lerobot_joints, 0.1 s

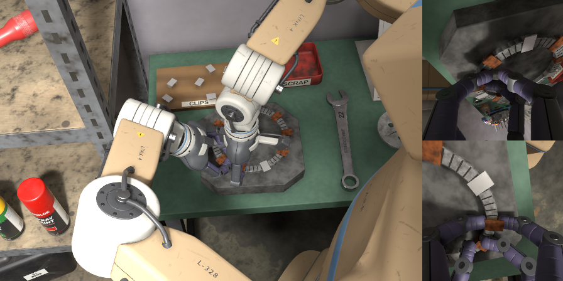R joints 109 -9 -116 91 -62 17 79, 349 -29 44, 0 -1 -100, -35 94 -1, 11, tips 0 -15 129, 0 13 131. L joints 99 4 -117 74 -37 38 -62, 385 -29 61, -28 -51 -82, 59 -76 27, 6, tips 0 15 146, 0 -7 143. Torso joints 493. Base. Camera 74 376 896, 36 -42 -83, -81 -58 -6
{"right_j1.pos": 109.0, "right_j2.pos": -8.6, "right_j3.pos": -115.7, "right_j4.pos": 90.7, "right_j5.pos": -61.8, "right_j6.pos": 17.0, "right_j7.pos": 79.1, "right_grip.pos": 9, "right_thumb_x.pos": 0.0, "right_thumb_y.pos": -14.7, "right_thumb_z.pos": 129.1, "right_index_x.pos": 0.0, "right_index_y.pos": 13.3, "right_index_z.pos": 130.9, "left_j1.pos": 99.2, "left_j2.pos": 3.8, "left_j3.pos": -116.9, "left_j4.pos": 74.0, "left_j5.pos": -36.9, "left_j6.pos": 37.9, "left_j7.pos": -61.6, "left_grip.pos": 5, "left_thumb_x.pos": 0.0, "left_thumb_y.pos": 15.5, "left_thumb_z.pos": 146.1, "left_index_x.pos": 0.0, "left_index_y.pos": -7.3, "left_index_z.pos": 143.1, "t1.pos": 492.7, "forward.pos": 0.0, "left.pos": 0.0, "turn_left.pos": 0.0}

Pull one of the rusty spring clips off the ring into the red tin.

{"right_j1.pos": 110.5, "right_j2.pos": -8.0, "right_j3.pos": -114.5, "right_j4.pos": 91.6, "right_j5.pos": -62.4, "right_j6.pos": 17.9, "right_j7.pos": 79.5, "right_grip.pos": 0, "right_thumb_x.pos": 0.0, "right_thumb_y.pos": 1.1, "right_thumb_z.pos": 119.3, "right_index_x.pos": 0.0, "right_index_y.pos": -10.2, "right_index_z.pos": 113.7, "left_j1.pos": 98.3, "left_j2.pos": 3.5, "left_j3.pos": -117.2, "left_j4.pos": 73.6, "left_j5.pos": -36.6, "left_j6.pos": 37.2, "left_j7.pos": -61.8, "left_grip.pos": 17, "left_thumb_x.pos": 0.0, "left_thumb_y.pos": 15.9, "left_thumb_z.pos": 145.9, "left_index_x.pos": 0.0, "left_index_y.pos": -23.4, "left_index_z.pos": 149.7, "t1.pos": 492.5, "forward.pos": 0.0, "left.pos": -0.1, "turn_left.pos": 0.0}
